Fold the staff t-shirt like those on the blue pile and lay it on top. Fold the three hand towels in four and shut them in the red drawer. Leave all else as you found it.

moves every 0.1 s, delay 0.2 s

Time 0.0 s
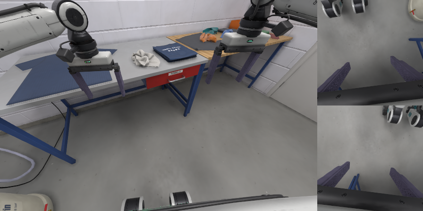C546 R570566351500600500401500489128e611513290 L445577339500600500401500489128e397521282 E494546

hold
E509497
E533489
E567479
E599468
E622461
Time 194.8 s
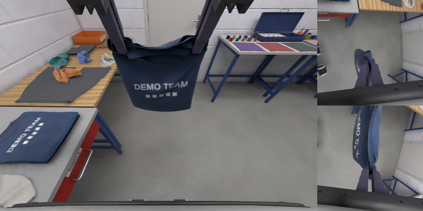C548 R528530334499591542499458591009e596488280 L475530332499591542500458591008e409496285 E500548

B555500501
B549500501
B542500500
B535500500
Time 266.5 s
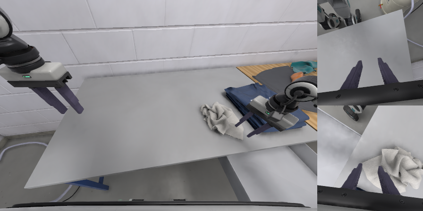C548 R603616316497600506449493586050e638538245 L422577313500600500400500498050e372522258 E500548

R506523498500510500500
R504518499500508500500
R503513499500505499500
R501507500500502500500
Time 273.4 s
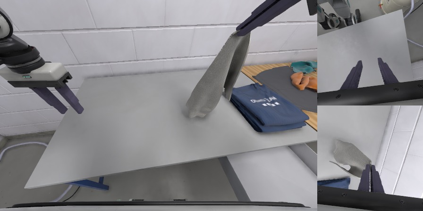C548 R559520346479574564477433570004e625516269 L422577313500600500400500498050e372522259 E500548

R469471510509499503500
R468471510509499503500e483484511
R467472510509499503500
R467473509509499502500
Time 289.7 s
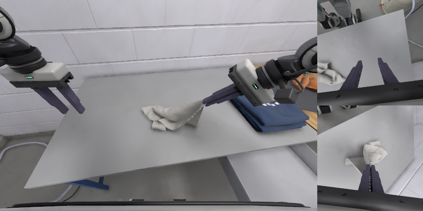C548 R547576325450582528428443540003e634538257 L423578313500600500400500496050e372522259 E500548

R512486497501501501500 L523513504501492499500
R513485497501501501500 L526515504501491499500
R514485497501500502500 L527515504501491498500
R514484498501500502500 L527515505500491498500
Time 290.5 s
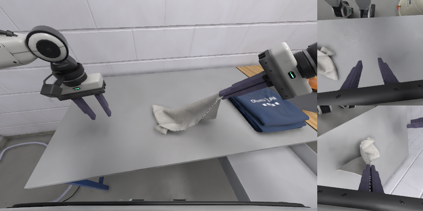C548 R559563323446579531432438539003e638536246 L446590317504600501405504471050e381522274 E500548

R514484497501501502500 L527515505501491498500
R513484497 L527515505501491498500
R513484498501501501500 L527515505501491498500
R513485498501500502500 L527514505501492499500e519502517
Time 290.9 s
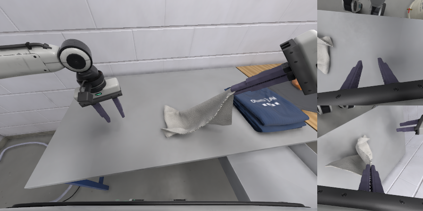C548 R565556322445577533434436539003e639534242 L458597320506600503410506457050e388524282 E500548

R512486498501500502500 L524513504500493499500e517499514
R511488498 L520510504500493498500e514502511
R507491498500501501500 L515508503501495499500
R504494499 L510506502501497499500
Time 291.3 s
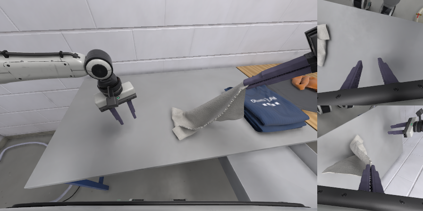C548 R569551321443575534435434538003e639534239 L467602321506600504415507448050e394524288 E500548

R503497500 L505503500
R501499500
hold
hold
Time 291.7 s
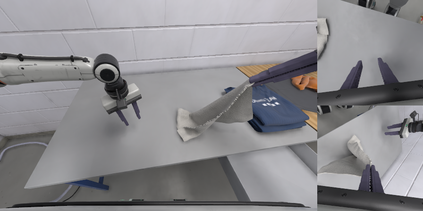C548 R571549321443575534436434539003e639534238 L471604322507600505417509445050e398525290 E500548

R500500500501500501500
hold
R500500500500500500500
hold
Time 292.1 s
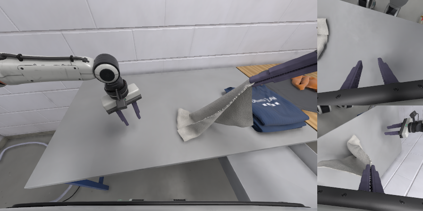C548 R571549320442574534436433538003e639534238 L471604322507600505417509445050e397525290 E500548

hold
hold
hold
hold
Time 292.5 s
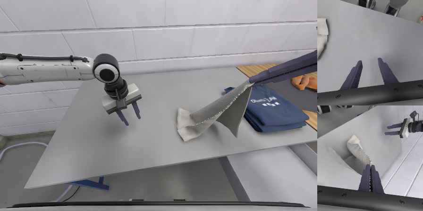C548 R571549321443575534436433539003e639534238 L471604322507600505417509445050e397525290 E500548

hold
hold
hold
hold
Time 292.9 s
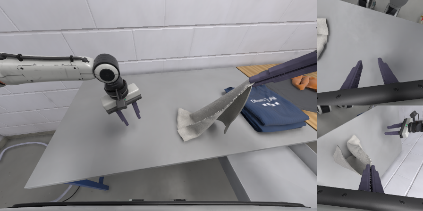C548 R571549321443575534436433539003e639534238 L471604322507600505417509445050e397525290 E500548

hold
hold
hold
hold
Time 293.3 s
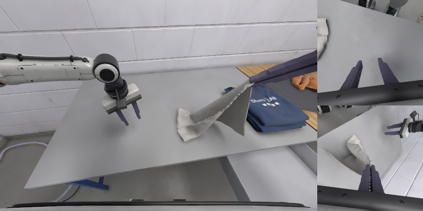C548 R571549321443575534436433539003e639534238 L471604322507600505417509445050e397525290 E500548

hold
hold
hold
hold
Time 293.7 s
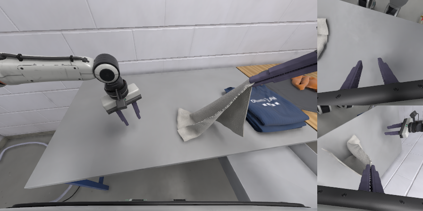C548 R571549321443575534436433539003e639534238 L471604322507600505417509445050e397525290 E500548

hold
hold
hold
hold
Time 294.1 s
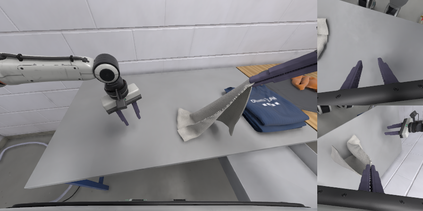C548 R571549321443575534436433539003e639534238 L471604322507600505417509445050e397525290 E500548

hold
hold
hold
hold
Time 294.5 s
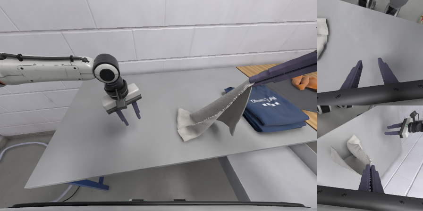C548 R571549321443575534436433539003e639534238 L471604322507600505417509445050e397525290 E500548

hold
hold
hold
hold
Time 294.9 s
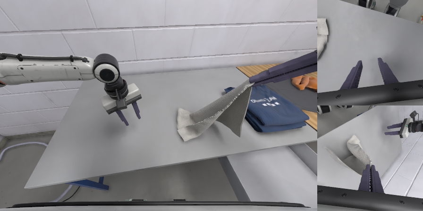C548 R571549321443575534436433539003e639534238 L471604322507600505417509445050e397525290 E500548

hold
L504500500500502500500
L507500500500505500500
L510500500500509501500
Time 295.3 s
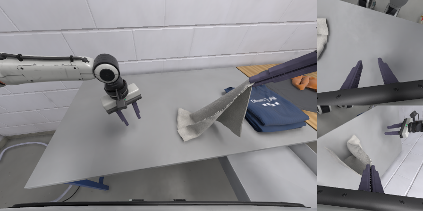C548 R571549321443575534436433539003e639534238 L471604322507600505417509445050e397525290 E500548

L513500500500512501500
L516501500500514501500
L517501500500515501497
L518501499501516501500
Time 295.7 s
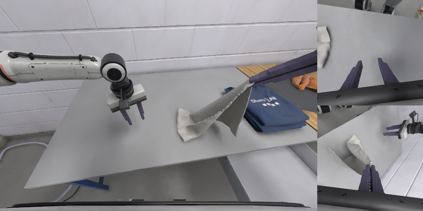C548 R571549321443575534436433539003e639534238 L477604322507600503408508461050e403526294 E500548

L518501499501516501500
L518501500500516501500
L518501500500516500500e517498507
L518501499500516500500
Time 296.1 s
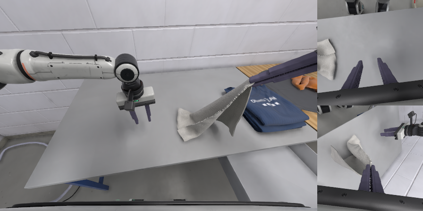C548 R571549321443575534436433539003e639534238 L484605322506600503402506482047e408526297 E500548

L517501500501516501500
L517502500501515501500
L517502500500515501497
L517502500500516501500
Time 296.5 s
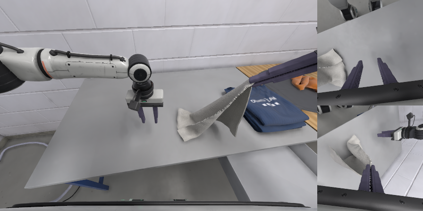C548 R571549321443575534436433539003e639534238 L492605322505600502400505506047e416526300 E500548

L517502499500516501496
L517503499500516500500
L517503500501516500500
L516502501501516501500
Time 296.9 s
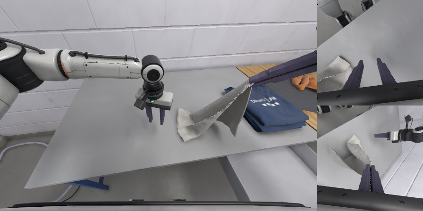C548 R571549321443575534436433539003e639534238 L499606322504600500405503530043e424528302 E500548

L516502500500516501500
L517503499500516501500
L516504500501516501497e517500501
L516504500501516500500e517500501
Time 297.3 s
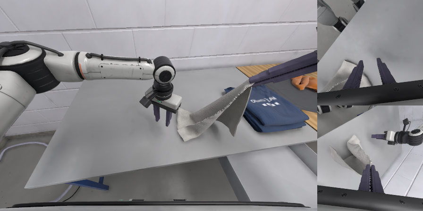C548 R571549321443575534436433539003e639534238 L507608322502600499415502553043e432529304 E500548

L516503500500515501496
L516503500500515501500
L516504500501516501500
L517504501501516500500
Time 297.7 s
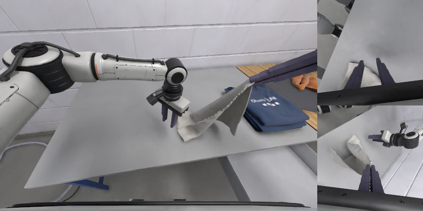C548 R571548321443575534436433539003e639534238 L514609322501600499430501572038e440530305 E500548

L517505500500516500500
L517507499500516500500
L517509500501516500500
L517511500501516500500
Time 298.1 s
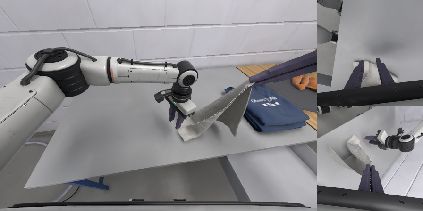C548 R571548321443575534436433539003e639534238 L522611322500600499453500588039e450533304 E500548

L517513500500516500500
L515516500500516499500
L512518500500515499500e512507497
L509520501501509500500e512508497
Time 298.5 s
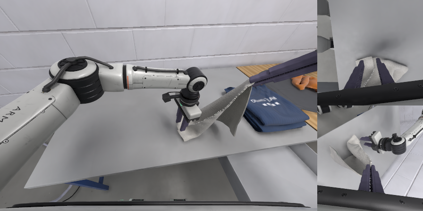C548 R571548321443575534436433539003e639534238 L529616322499600500473500596039e456536303 E500548

Re500499499 L506521501501503500500
L503520500
L502515501
L501509500
